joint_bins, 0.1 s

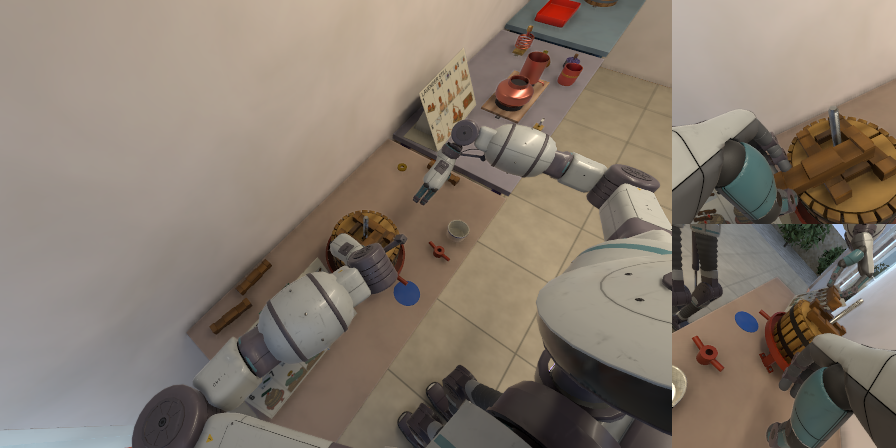R joints 46 65 -28 99 104 -77 -87, 603 -396 178, 19 5 -98, -17 99 2, 48, tips 22 24 154, 29 92 154, 6 92 155. L joints 98 42 -89 137 40 -90 106, 543 13 284, 1 -21 -98, -99 -14 2, 24, tips 22 -36 153, 29 -81 154, 5 -80 154. Torso joints 491. Base. Camera 244 264 1104, 44 -30 -85, -64 -77 -6

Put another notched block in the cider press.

128 128 129 117 129 126 119 103 128 128 128 128 128 128 128 128 128 127 121 127 124 126 125 131 19 128 128 128 128 128 128 128 128 128 128 128 128 128
